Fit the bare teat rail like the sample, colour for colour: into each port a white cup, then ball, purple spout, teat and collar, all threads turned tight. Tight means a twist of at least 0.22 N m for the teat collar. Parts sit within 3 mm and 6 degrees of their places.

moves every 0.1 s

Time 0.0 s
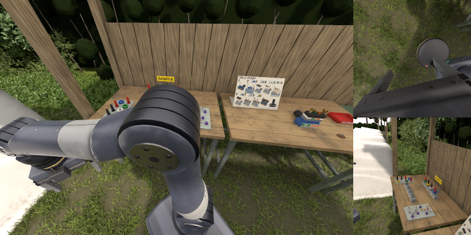C542 R417609290500600500583500556110e499529278

R501499500
B503500497
B509501488
B518502475
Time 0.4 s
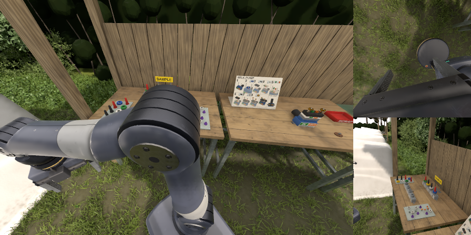C541 R414609293500600500584500554110e495529279

B527503463
B536503453
B542504444
B547504436
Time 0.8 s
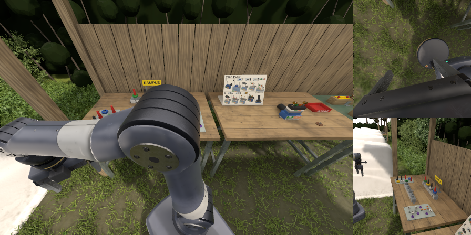C542 R415611295500600500585500553110e497531278

R501500502 B552503430
B555503426
R501500502 B556504425
B556504424
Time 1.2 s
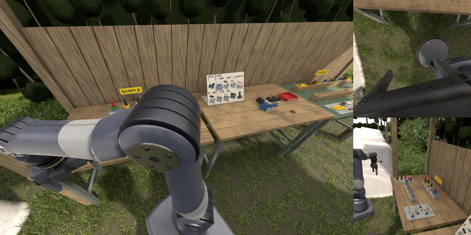C542 R412610297500600500585500553110e494529279

B555503426
B551503432
B546503437
B540503445
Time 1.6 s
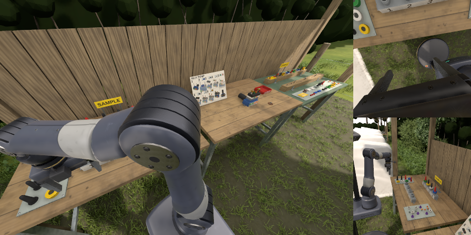C542 R414611295500600500584500554110e496530279

B533503455
B526503465
B517502478
B508501490
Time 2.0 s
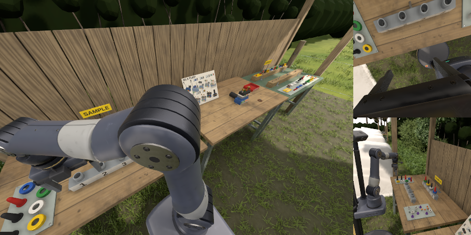C543 R416614291500600500584500555110e497533278

hold
hold
hold
hold
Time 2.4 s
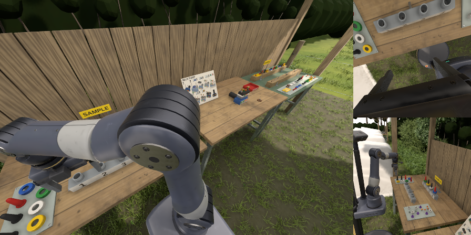C543 R415614291500600500583500555110e497533278

R503500503500500500460
R506502505500500500460
R511506509500500500460
R515510514500500500460
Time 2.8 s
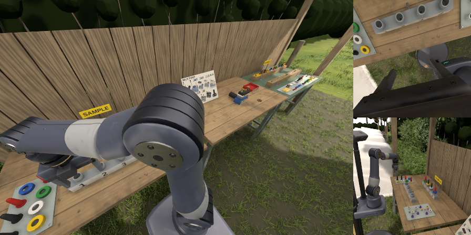C543 R419616294500600500583500555087e498533278

R519514519500500500460
R523518523500500500460
R528522527500500500466
R532525530
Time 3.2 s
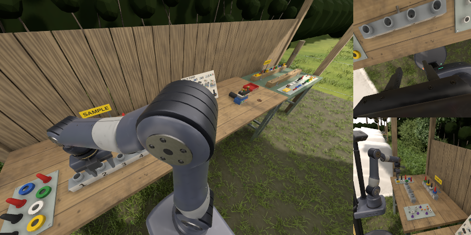C543 R429625304500600500583500555051e502532280

R534527532
R534528533
R534528533
R534528533
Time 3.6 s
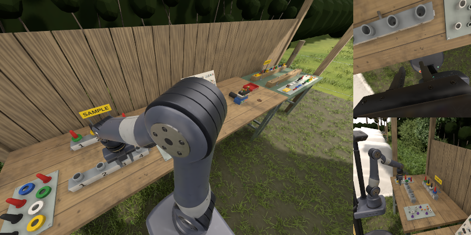C543 R444637319500600499583500555040e504532282

R533528533
R534529534
R533529533
R533529533
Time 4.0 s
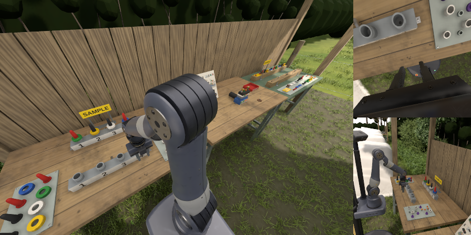C542 R458646333500600499583500555040e502529289

R534529533
R534529533
R532528533
R531527532
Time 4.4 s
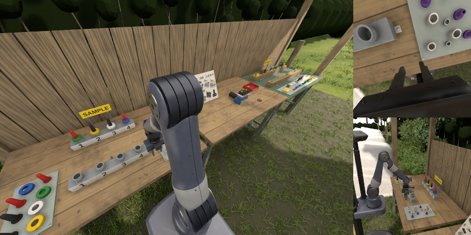C542 R472658348500600499583500555040e499532302

R528524528
R524521524
R519517520
R515513515
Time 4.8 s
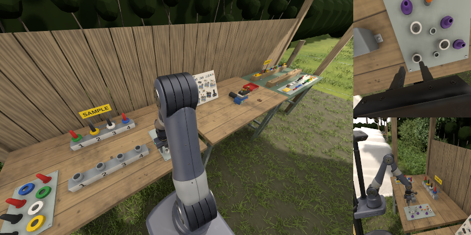C542 R482667358500600500583500555040e499537314

R510508510
R506505506
R503502503500499500500
hold
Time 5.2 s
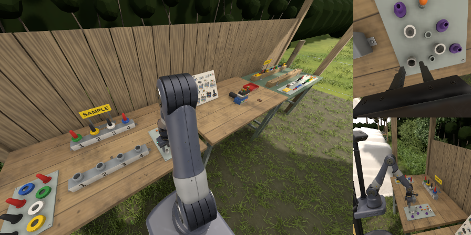C542 R484669360500600500583500556040e500539318

hold
hold
hold
R501499499
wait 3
R500502500
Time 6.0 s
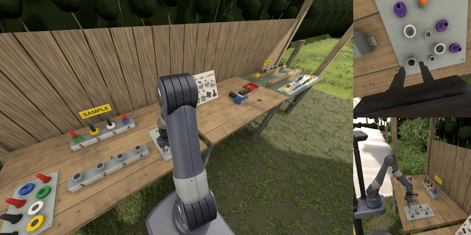C542 R484669360500600500583500556040e500539318

R499505501
R499509502
R499512503
R500511502
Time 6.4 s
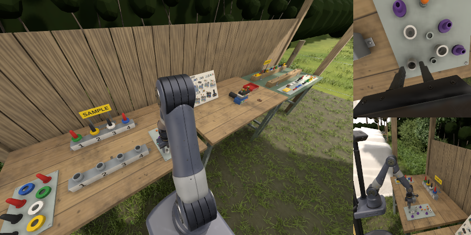C542 R484673361500600500583500556040e499541321

R500507500
hold
hold
hold
R501500500500500500480
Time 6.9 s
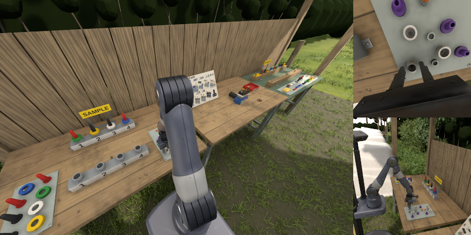C542 R484675361500600500583500556040e498542323

hold
hold
R500499499
R500497499
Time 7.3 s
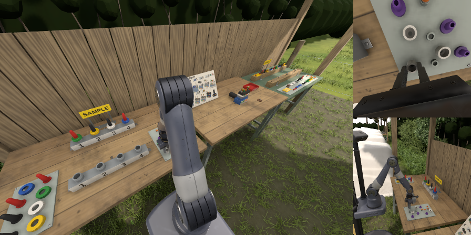C542 R484675361500600500583500556028e498542323

R500494499
R497492498
R492491496
R485488493
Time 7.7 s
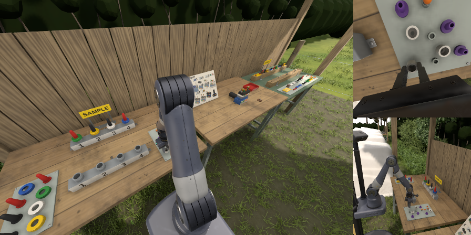C542 R482672360500600500583500556028e498541320

R479485491
R472483488
R466482486
R460482483500501501500
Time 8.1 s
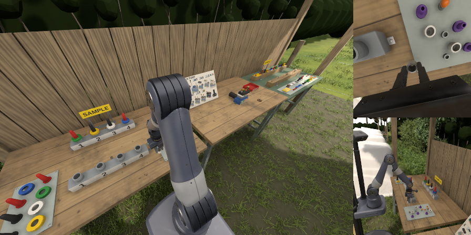C542 R470665355500600500583500556028e494538312

R456483480
R452484480
R452486480
R452489480
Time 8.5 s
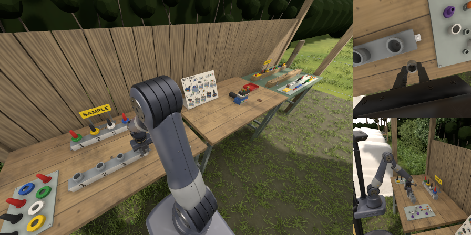C542 R449658347500600500584500555028e488536305

R451490479
R452491479500500500500
R452491480
R452493480
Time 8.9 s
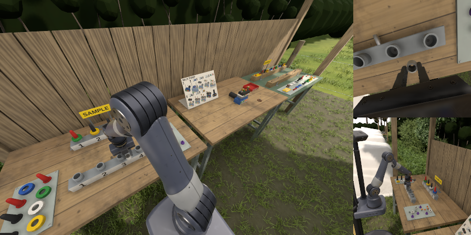C543 R428658337501600500584499555028e479543301

R451494479
R451494479
R451495480
R451496480
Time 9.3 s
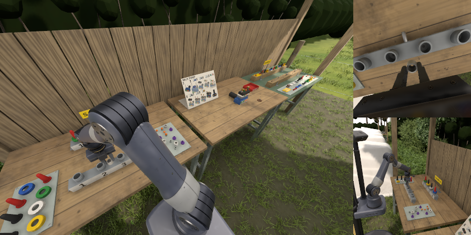C543 R406656328501600500584499555028e468548298

R452496479
R453497480500501501500
R454498481
R459498482
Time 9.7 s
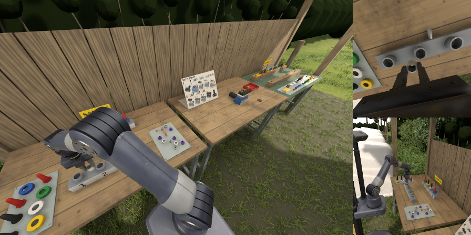C543 R384655319500600500584500554028e456557295

R466499485
R472499488
R479500491
R487501494
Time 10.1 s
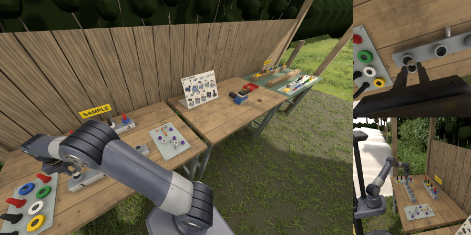C543 R371655313500600500584500554028e448565293

R493501496
R497500498
hold
hold
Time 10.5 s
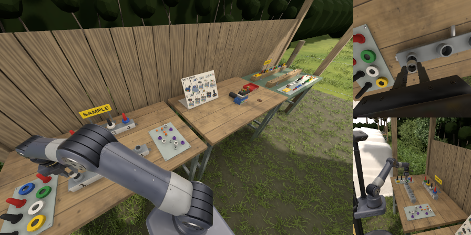C543 R369656312500600500584500554028e446567293

hold
hold
hold
R502498501
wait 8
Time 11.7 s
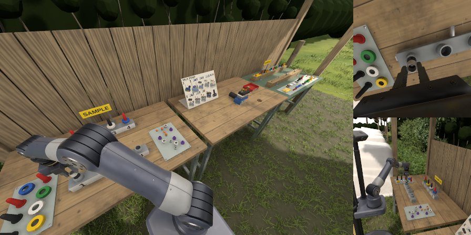C543 R369655312500600500584500554028e446567293

R501504501
R500509501
R500510501
R501508500
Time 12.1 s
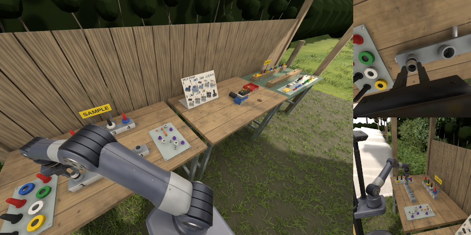C543 R369659313500600500584500554028e445568293

R502506500
R501504500
R501503500
R501502500
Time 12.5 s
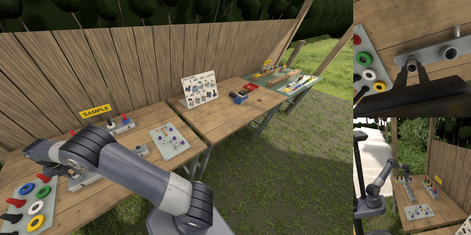C543 R369661313500600500584500554028e445569294

hold
R501499499
R502499499
hold
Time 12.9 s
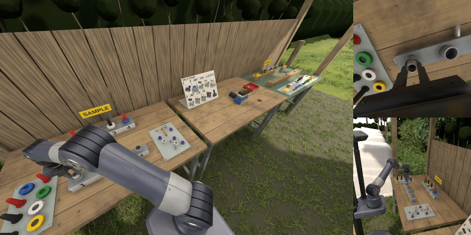C543 R369662313500600500584500554028e445569294

R502500500
R501501500
R501501501
R501501501
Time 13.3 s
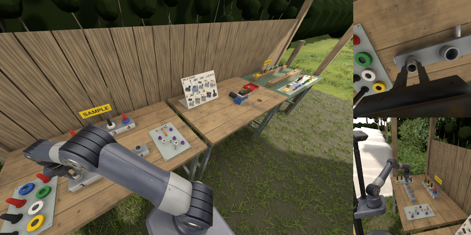C543 R369662313500600500584500554028e445570294

R501500500
R501500498
hold
R502499500
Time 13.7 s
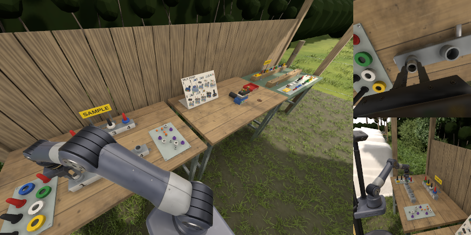C543 R369663313500600500584500554028e444570294

R502499501
R501500500
hold
hold
hold
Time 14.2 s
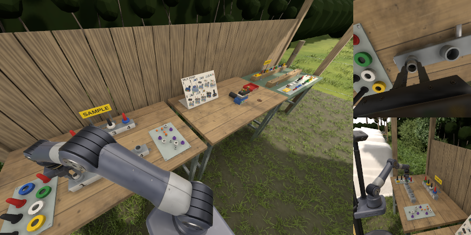C543 R369663313500600500584500554028e444570294

R501501500
R501502500
R501502500
R502502500
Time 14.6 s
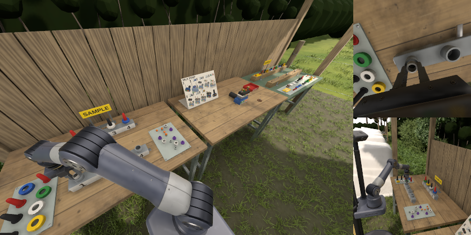C543 R369664313500600500584500554028e444570294

hold
hold
hold
R501499500500500500510
R501499500500500500508
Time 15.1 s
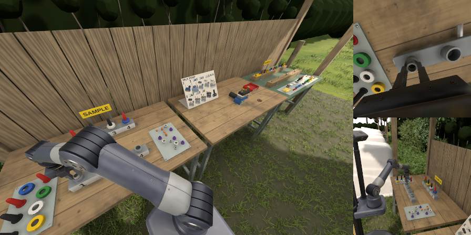C543 R369664313500600500584500554033e444570294

hold
hold
R502498500
R502496501
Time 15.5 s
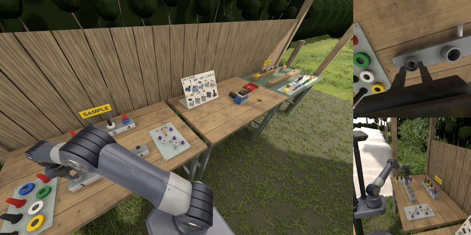C543 R369664313500600500584500554036e444570294

R505494504500499500500
R509493508
R515492513500498500500
R520492519500497500500
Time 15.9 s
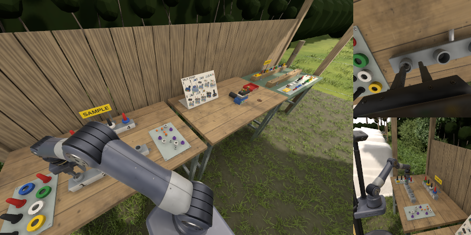C543 R374661317500600500583500556036e447567295

R525493525500496500500
R531494530500495500500
R535496535500494500500
R538498538500494500500
